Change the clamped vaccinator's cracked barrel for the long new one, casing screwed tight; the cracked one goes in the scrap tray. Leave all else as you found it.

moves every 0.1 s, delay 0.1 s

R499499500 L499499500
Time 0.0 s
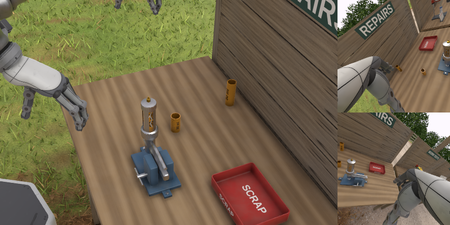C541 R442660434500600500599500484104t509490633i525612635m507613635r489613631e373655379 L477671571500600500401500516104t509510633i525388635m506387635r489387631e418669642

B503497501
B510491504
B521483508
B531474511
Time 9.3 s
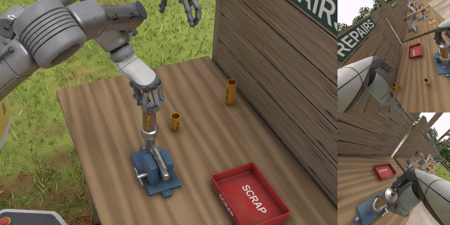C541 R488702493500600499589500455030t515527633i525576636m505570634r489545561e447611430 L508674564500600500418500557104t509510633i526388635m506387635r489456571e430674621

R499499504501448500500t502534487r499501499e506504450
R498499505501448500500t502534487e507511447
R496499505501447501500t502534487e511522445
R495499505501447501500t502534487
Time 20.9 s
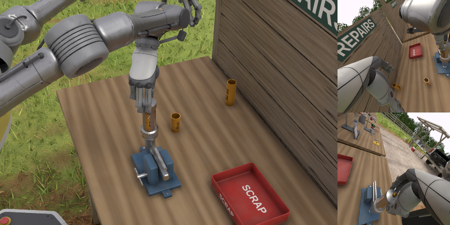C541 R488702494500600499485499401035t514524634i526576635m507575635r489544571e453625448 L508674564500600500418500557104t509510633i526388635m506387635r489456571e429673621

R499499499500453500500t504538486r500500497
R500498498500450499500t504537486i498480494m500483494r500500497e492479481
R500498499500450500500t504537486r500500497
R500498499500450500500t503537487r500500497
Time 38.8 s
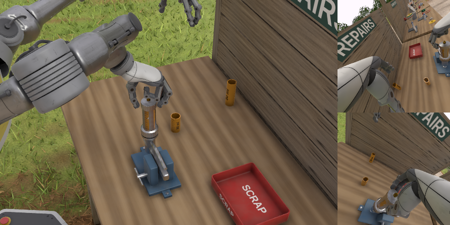C541 R488701495499600501600501508048t513519634i526583635m506583635r489545564e451617409 L508674564500600500418500557104t509510633i526388635m506387635r489456571e429673621

R499500499498551500500m500499500r500499505
R499500499499551500500m500499500r500498504e498503552
R499500498499551500500t500501500
R498499498499551500500
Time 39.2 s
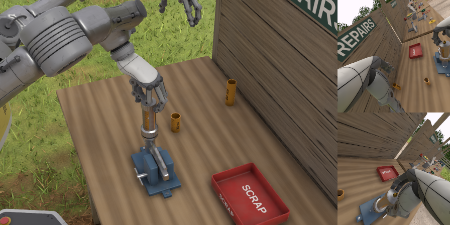C541 R488701494500600501577501437047t513519634i525582635m507583635r489543570e450614431 L508674564500600500418500557104t509510633i526388635m506387635r489456571e429673621

R498500499499551500500r500500501
R499500499499552500500
R499500499499551501500
R499500498500550501500e510526517
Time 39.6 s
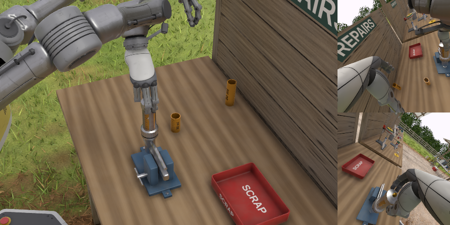C541 R488701494500600500502500400047t513519634i525582635m507582635r489543571e453624447 L508674564500600500418500557104t509510633i526388635m506387635r489456571e429673621

R498500498500536501500
hold
R498499499500503500500
hold
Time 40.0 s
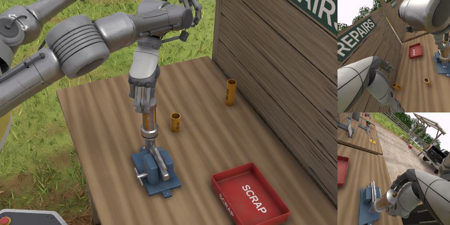C541 R488701494500600500470500405047t513519634i525582635m507582635r489543571e455628449 L508674564500600500418500557104t509510633i526388635m506387635r489456571e429673621

hold
R500500498500498500500t500501500i500499500m500499500
R499500498500497500500t501504500i500496500m500496500
R499499499500497500500t501508500i500492500m500492500
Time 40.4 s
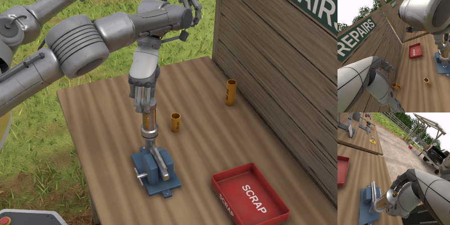C541 R488701494500600499472499404044t514521634i525580635m507581635r489543571e455628449 L508674564500600500418500557104t509510633i526388635m506387635r489456571e429673621

R499499499500497500500t501506500i500495500m500495500
R499499499500491500500t500499500i500498500m500495500
R499499499501482500500t500507499i500496499m500497499
R499499498500469500500t502522494i499488497m500490496r500501497
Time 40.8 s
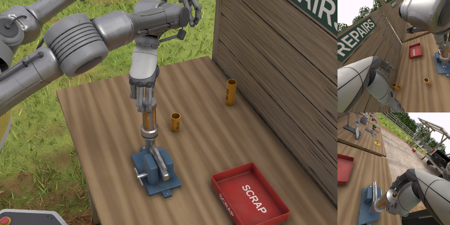C541 R488701494499600500487500401037t514523634i526577636m507576636r489543571e454626448 L508674564500600500418500557104t509510633i526388635m506387635r489456571e429673621

R499498499500457499500t504535488i498482495m500484494r500500497
R499497499500451499500t503531490i498485496m500487495r500500497
R499497499500450500500t503533489i498483496m500485495r500500497
R499497499500451500500t504536487i497481495m499483494r500500497e495483471
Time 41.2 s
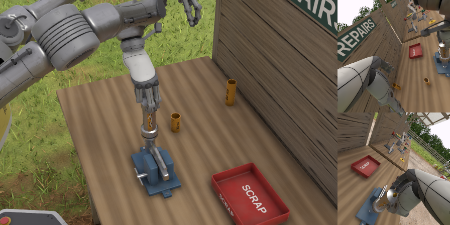C541 R488701494500600499553500415033t515526634i526576635m507575635r489544568e451618440 L508674564500600499418500557104t509510633i526388635m506387635r489456571e429673621

R499496499500451500500t504538486i497480494m499482493r500500497
R499496499500451500500t504537486i497481494m499483493r500501497
R499496499501451500500t503535488i498482495m500484494r500501497
R499495499501450500500t503533488i498483495m500485494r500501497e504504449
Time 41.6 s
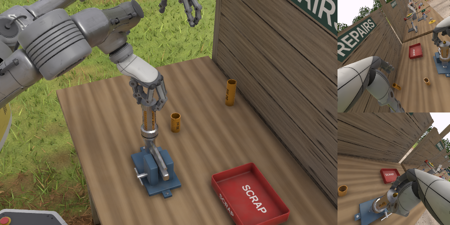C541 R488701494500600499596500473033t514526634i526575635m506575635r489545563e450614423 L508674564500600499418500557104t509510633i526388635m506387635r489456571e429673621

R499495499501450500500t503531489i498484495m501486494r500501497e505511448
R499496499501451500500t502529491i498485496m501487495e508520447
R499495499501451500500t502527491i498486496m500488495r500501499
R498496499500451501500t502527492r500501499
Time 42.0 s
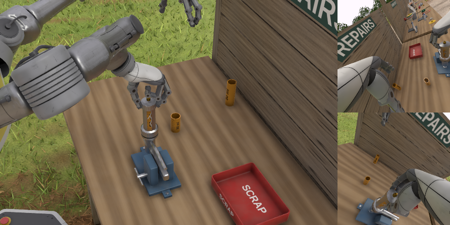C541 R488701494500600499589500546033t514526634i526575635m507575635r489546561e452622401 L508674564500600499418500557104t509510633i526388635m506387635r489456571e429673621

R499496499501454501500t502525493i498487497m500488496
R499496499501471500500t502527491i498486496
R500500499501489500500t502529491i498485496m500487495
R498500500t502530490i498484496m500486495
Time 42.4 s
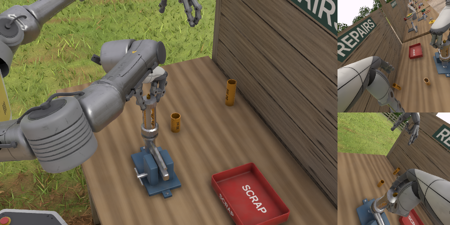C541 R488700494502600500560499580033t515526634i526576635m507575635r489546560e456633391 L508674564500600500418500557104t509510633i526388635m506387635r489456571e429673621

Rt503533489i498482495m500484494
Rt503533488
Rt503533489
Rt503533489m499484494
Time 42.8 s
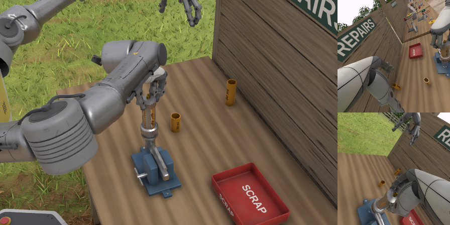C541 R488700494501600500560500580033t515526634i527576635m507575635r489546560e456634390 L508674564500600500418500557104t509510633i526388635m506387635r489456571e429673621

R498500499t503532489
Rt502531489i497483495m499485494
Rt502531489i497484495
Rt502530490
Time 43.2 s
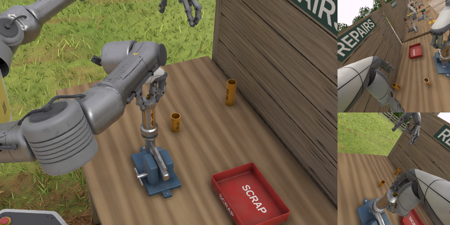C541 R488700494501600500560500580033t515526634i526575635m507575635r489546560e456634390 L508674564500600500418500557104t509510633i526388635m506387635r489456571e429673621

Rt502531490
R499493499500501500500t503532489i497483495 Lt501495501i500504501m500503500
R499482499500503500500t503533488 Lt501492501i500507501m500507500
R498471499500504500500t503533488 Lt502490500i500509500m500509500
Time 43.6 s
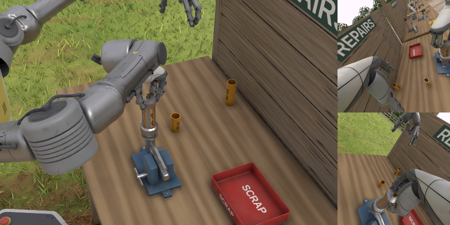C541 R488697494500600500561500579033t515526634i526576635m506575635r489546560e455633390 L508674564500600500418500557097t509505634i526392636m506391635r489456571e429673621

R498465499500505500500t503533488e491483502 Lt502490500i500510500m500510500
R499463499500506500500t503533488i498482495m500484494e490481503 Lt502490500i500510500m500510500
R499462499500506500500t503533488e491483503 Lt502490500i500510500m500511500
R499462499500506500500t503533488e491483504 L498500494t502490500i500510500m500511500
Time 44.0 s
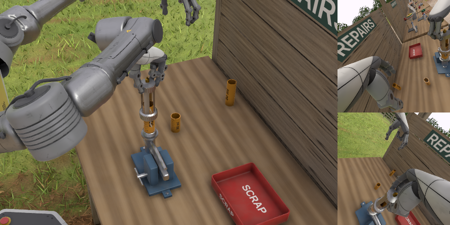C541 R488682494500600500568500574033t515526634i526575635m507575635r489546560e451624391 L508674564500600500418500557071t512492634i526406636m506404635r489456571e429673621

R499461499500506500500t503533488e491483505 L495502483t500498500i500499500m500501500
R496463492500506500500t503533489e489484499 L491505470500501500500t501486499i499505500m500507499r500500498
R490470479500507500500t503533489i497483495m499485494e484486487 L488507460500502500500t500499500i500502500m500503500r500501500
R485479465500509500500t503532489e479489475 L486508453t500499500m500505500r500500501
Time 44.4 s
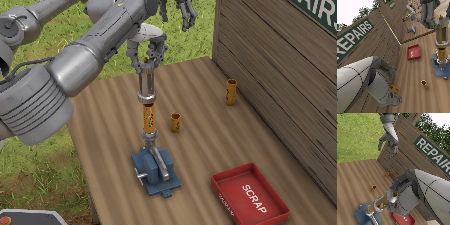C541 R486667491500600500575500567033t515526634i526575635m507575635r489546560e445617389 L505676553500600500419500558054t513482634i525411636m506412635r490457570e432675619

R482490456500509500500t502532489e477494466 L486508450500501500500t499500500i500501499m500501500r500500501
R481497452500508500500t502531489e475498462 L486509450500502500500t501484498i499507499m500507499r500499498
R480500451500508500500t502532489e474502461 L486510451t500501500i500501500m500501500r499500500
R480500452499508500500t502532489e472504462 L486510452500502500500t499505500i501500500r500500501
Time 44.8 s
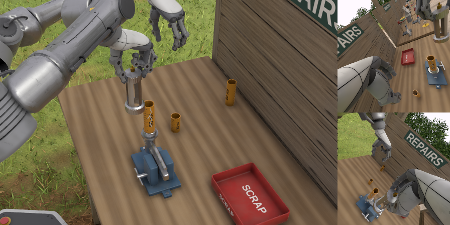C541 R478665471501600501583499556033t515526634i526575635m506575635r489546560e433615373 L499681532500600500420500559043t514476633i525416635m506417635r489456570e441677612

R479499452499508501500t502532489e470505463 L486509452i501498500
R480499452500507501500t502532489e468507464 L485509451499502500500
R481499454500507500500t502532489 L485509451499502500500
R483500460499506500500t502532489 L486512453500502500500
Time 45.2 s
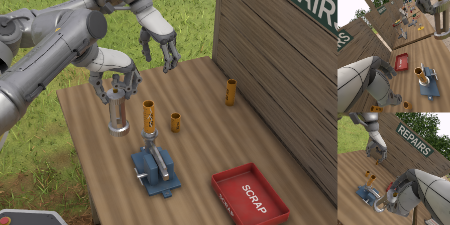C541 R470665451501600501588499547033t515526634i526575635m506575635r489546560e418618357 L493685511500600500421500562054t513484634i526414635m506414635r489456572e453679602

R487500470499505501500t502532489 L488516457
R491500481499503501500t502532489 L490517465499501500500
Rt502532489 L493516476499501500500
R498499499t502532489 L495511486
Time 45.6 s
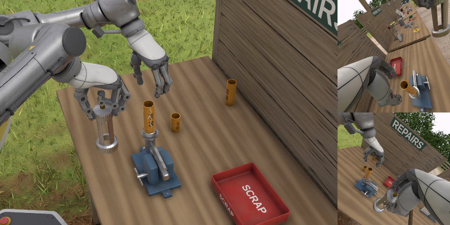C541 R466665442501600501591499542033t515526634i526575635m506575635r489546560e411621351 L489691497500600500422500563054t513484634i526414635m506414635r489456572e460681593

Rt502532489 L497505494
Rt502532489 L498501499500501500500
Rt502532489
Rt502532489
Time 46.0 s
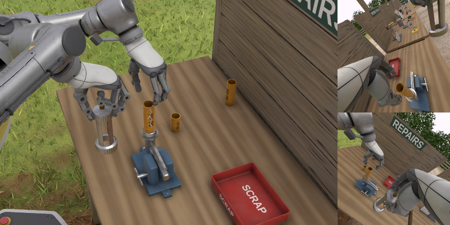C541 R466665442500600500591500542033t515526634i526575635m506575635r489546560e411621350 L488694494500600500423500564054t513484634i526414635m506414635r489456572e461683590

Rt502532489
R499499501t502532489
R499499502t502532489 L499499501
R499499502t502532489
Rt501532489 L499499501
R499499501t501532489
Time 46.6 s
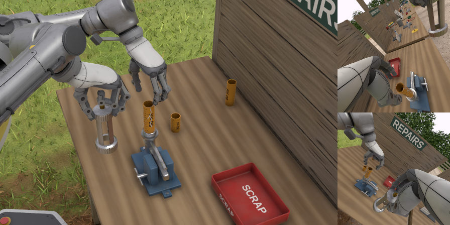C541 R466665442500600500591500542033t515526634i526575635m506575635r489546560e411621351 L488694494500600500423500564054t513484634i526414635m506414635r489456572e461683590

Rt501532489
Rt501532489 Lt500498500i500501500m500501500
Rt501532489 L499506500t501495500i500504500m500504500
Rt501532489 L499514500t501494500i500505500m500505500
Rt501532489 L500519500i500505500m500504500
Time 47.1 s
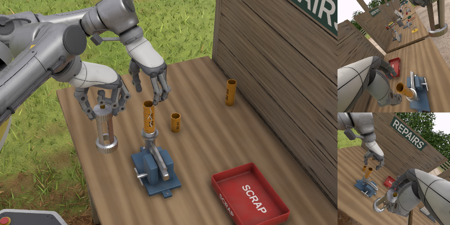C541 R466665443500600500591500542033t515526634i526575635m506575635r489546560e411621351 L488696494500600500423500564049t513481634i526416635m506417635r489456572e461685590

Rt501532489 L500521500t501497500i500505500m500504500
Rt501532489 L499520500t500497500i500505500m500504500
Rt501532489 L499516500i500505500m501504500
Rt501532489 L499509500t500497500i500505500m501504500
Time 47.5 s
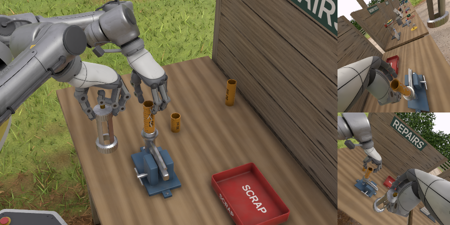C541 R466665443500600500591500542033t515526634i526575635m506575635r489546560e411621351 L488705494500600500423500564038t514477634i526423635m506422635r489456572e459692591

Rt501532489 L499503500t500497500i500505500m500504500
Rt501532489 L499500501t500497500i500504500m500504500
Rt501532489 Lt500497500i500505500m500504500
Rt501532489 Lt501497500i500505500m500504500
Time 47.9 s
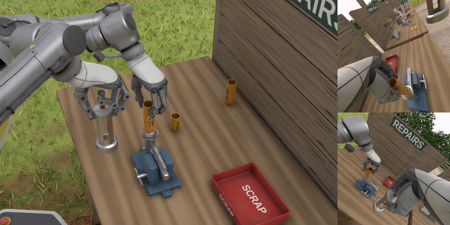C541 R466665443500600500591500542033t515526634i526575635m506575635r489546560e411621351 L488706494500600500423500564030t515474634i526428635m507427635r489456572e459692591

Rt501532489 Lt501496500i500502500m500504500
Rt501532489 Lt500501500i499499500m500505500
Rt501532489 Lt500496499i499503499m500501499r500500499
Rt501532489 L499499500t501491498i499506498m500503498r500500497
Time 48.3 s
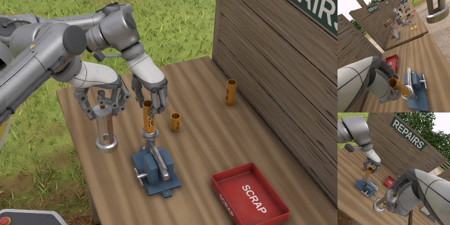C541 R466665443500600500591500542033t515526634i526575635m506575635r489546560e411621351 L488706494500600500423500564028t515474634i526430636m507431636r489456572e459692591

Rt501532489 L499491500t501490498i500505499
Rt500532489 L499479500t501490498i499505499r500500497
Rt500532489m501486495 L499470500500499500500t501490498i499505499r500500497
Rt500532489 L500467499500498500500t501490498i499506499m499504499r500500497
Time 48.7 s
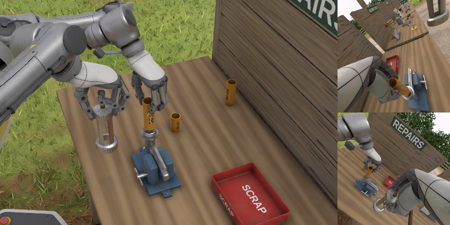C541 R466665443500600500591500542033t515526634i526575635m506575635r489546560e411621351 L488701494500600500423500563026t515472634i526431635m507430635r489456568e461687590

Rt500532489 L514476492500497500500t501490498r500500497
Rt500532489 L531490484500497500500t501490498r500500497
R500499500t500531489m499486495 L542501479500496500500t501488497i499507498m500505498r500499497
Rt500531490 L545506478500496499500t501487497i499508498r500499497
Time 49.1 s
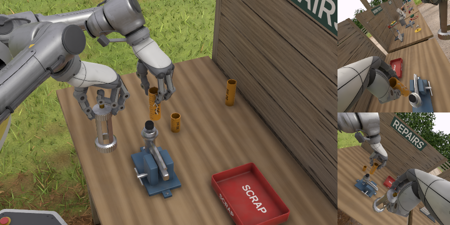C541 R466665443500600500591500542033t515526634i526575635m508575635r489546560e411621351 L497693489499600500420499560025t515472634i526431636m506431635r490456564e466683582

Rt500531490 L544508478500496499500t501486497m500506498
Rt500531490 L543508478499496499500t501487497r500499498
Rt500531490 L544508478499496498500t501487497
Rt500531490 L545508478500496498500t501487497i498508497r499499499
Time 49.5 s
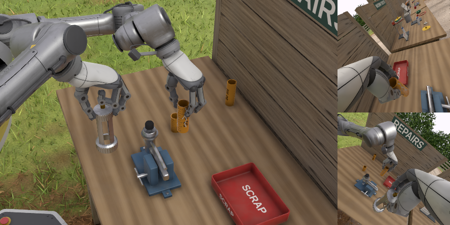C541 R466665443500600500591500542033t514526634i526575635m507575635r489546560e411621351 L517696479498600500417499555025t515472634i526431636m507431635r489455561e472683568

Rt500531490 L545508478500496499500t501487497r499499499
Rt500531490 L545508478500496498500t501487497m500505498
Rt500531490 L543514479499496498500t501486497
Rt500531490 L539521481499496498500t501486497i499508498
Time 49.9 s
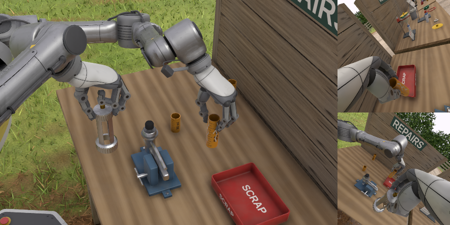C541 R466665442500600500591500542033t514526634i526575635m507575635r489546560e411620351 L536700469499600500414499550025t515472634i525431635m507431635r488454560e475683553

Rt500531490 L534531484500495498500t500486497
Rt500531490 L528538487500495498500t500486497
Rt500531490 L523541489499496498500t500487497
Rt500531490 L521540490499497498500t500487497
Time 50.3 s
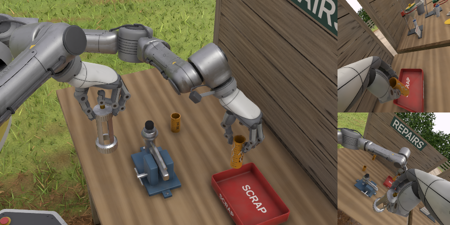C541 R466665442500600500591500542033t514526634i526575635m507575635r489546560e411620351 L550714462499600500411499545025t515472634i526431636m507431635r488454560e476688541

Rt500531490 L517533492500497499500t500487496
Rt500531490 L512524495t500486496
Rt500531490 L505513498t500487497
Rt500531490 L501505500500499499500t500487497
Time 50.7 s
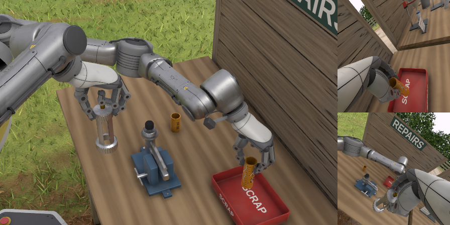C541 R466665442500600500591500542033t514526634i526575635m507575635r489546560e411620351 L557727458499600500409499542025t515472634i526431636m507431635r488454560e475692534

Rt500531490 Lt500487497
Rt500531490 Lt500486497
Rt500531490 L499500501499500499500t500486497
Rt500531490 L499509501t500487497
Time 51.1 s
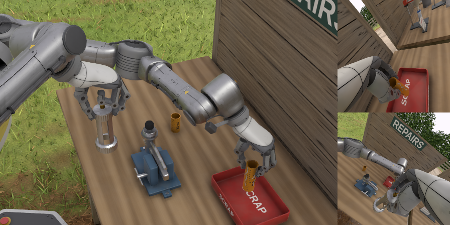C541 R466665442500600500591500542033t514526634i526575635m507575635r489546560e411620351 L557727458500600500409500541025t515472634i526431636m507431635r488454560e475693534

R499499501t500531490 L498520502t500487497
Rt500531490 L498524502t500487497e499511498
Rt500531490 L499520501t500487497e499507498
Rt500531490 L499515501t500487497e498508497
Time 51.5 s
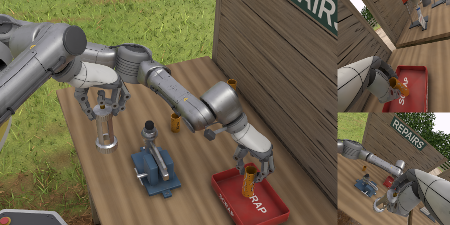C541 R466665442500600500591500542033t514526634i526575635m507575635r489546560e411621351 L557736458500600500409500541025t515472634i526431636m507431635r488454560e474697534

Rt500531490 L498511501t500487497e498508497
Rt500531490 L498506501t500486497
Rt500531490 L499502501t500486497
Rt500531490 Lt500487497
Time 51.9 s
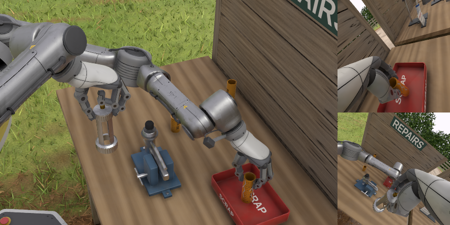C541 R466665442500600500591500542033t514526634i526575635m507575635r489546560e411620351 L557740458500600500409500541025t515472634i526431636m507431635r488454560e474699534

Rt500531490 Lt500487497
Rt500531490 Lt500489497i499507498m500504499
Rt500531490 Lt500495499i500503499m500502499
Rt500531490 Lt500501500i500499500m500499500
Rt500531490
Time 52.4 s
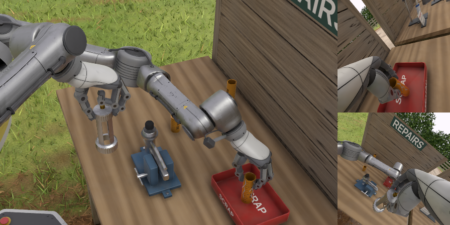C541 R466665442500600500591500542033t514526634i526575635m507575635r489546560e411621351 L557740458500600500409500541026t515473634i526430636m507430635r488454560e474699534

Rt500531490 Lm500499500
Rt501531490 Lt500501500i500499500m500499500
Rt501531490 Lt500502500i500497500m500498500
Rt501531490 Lt499506500i500492500m500494500r500501502
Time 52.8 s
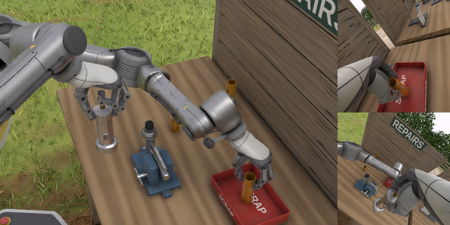C541 R466665442500600500591500542033t514526634i526575635m507575635r489546560e411621351 L557740458500600500409500541030t514474634i526428636m507428635r488454560e474699534

Rt501531490 Lt499508500i500490500m500490500r500501505
Rt501531490 Lt499508500i500490500m500490500r500501507
Rt501531490 Lt499504500r501501506
Rt501531490 Lt500501500r501501505
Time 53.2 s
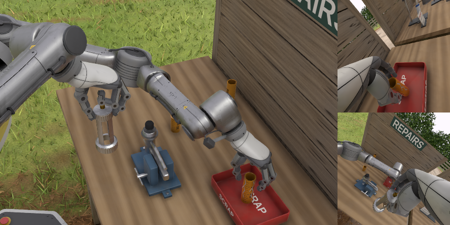C541 R466665442500600500591500542033t514526634i526575635m507575635r489546560e411620351 L557740458500600500409500541049t513483634i526417636m507417635r489455567e474699534

Rt501531490 L499498501r500501504
Rt501531490 L499488501r500501503
Rt501531490 L498475501
Rt501531490 L498466502500494500500
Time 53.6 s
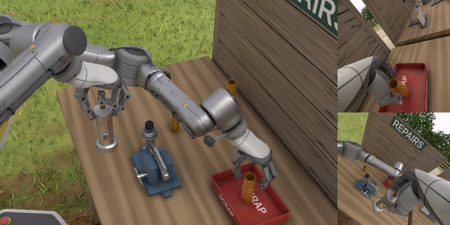C541 R466665442500600500591500542033t514526634i526575635m507575635r489546560e411620351 L557736458500600500409500541050t513483634i526416636m507417635r489457571e474697535

Rt501531490 L498463504500487500500
Rt501531490 L497472515500483500500
Rt501531490 L496484528501482500500
Rt501531490 L496495538500481500500e500502520
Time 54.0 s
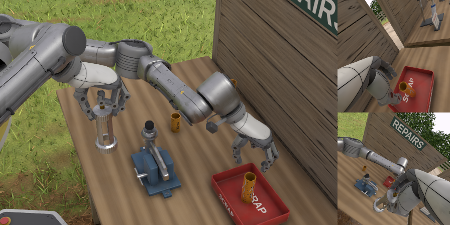C541 R466665442500600500591500542033t514526634i526575635m507575635r489546560e411621351 L557724464501600500402501519050t513482634i526416636m507417635r489457571e475693537

Rt501531490 L495499541500481501500e499501523
Rt501531490 L494499542500481501500e498503522
Rt501531490 L494499542501481500500
Rt501531490 L494500542501481500500
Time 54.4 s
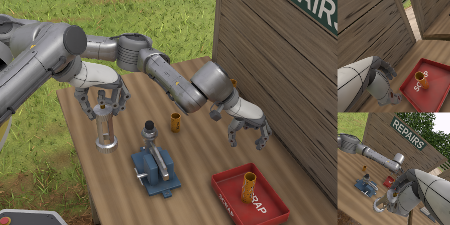C541 R466665442500600500591500542033t514526634i526575635m507575635r489546560e411621351 L555724480500600499400500494050t513482634i526416636m507417635r489457571e475694546

Rt501531490 L495500542500481501500
Rt501531490 L494500542500481501500
Rt501531490 L494500543501481501500
Rt501531490 L494501542501481501500
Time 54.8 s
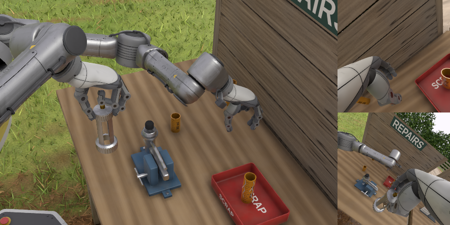C541 R466665442500600500591500542033t514526634i526575635m507575635r489546560e411621351 L554724497501600499406500466050t513482634i526416636m507417635r489457571e473697554

Rt501531490 L495500542501481500500e496500516
Rt501531490 L495500542501482500500
Rt501531490 L494499542500481501500
Rt501531490 L494499542500481501500
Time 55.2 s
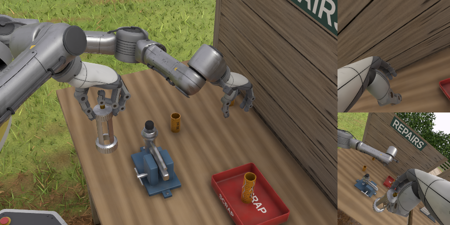C541 R466665442500600500591500542033t514526634i526575635m507575635r489546560e411621351 L552724517501600499421500438050t513482634i526416636m507417635r489457571e471698564

Rt501531490 L494500541501481501500
Rt501531490 L494500541501481500500
Rt501531490 L495500541501481500500
Rt501531490 L496500542500481501500e497498509
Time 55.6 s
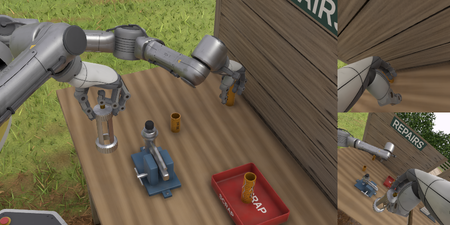C541 R466665442500600500591500542033t514526634i526575635m507575635r489546560e411621351 L550724535501600500442500419050t513482634i526416636m507417635r489457571e469700569

Rt501531490 L496501541500481501500e497495510
Rt501531490 L499502540501482500500e499494507
Rt501531490 L503504539501482500500e501492503
Rt501531490 L507505537500482500500e503491498
